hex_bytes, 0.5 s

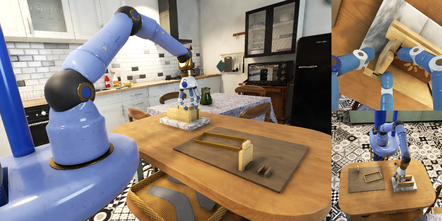R 114 198 869, 8 99 -8, -67 11 74, 36, tips 0 -27 146, 23 13 147, -22 13 146. Base. Camera 299, -2 23 97, 100 8 0

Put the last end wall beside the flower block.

8177C26BD800800800BD6800800800800800800800800800800800800
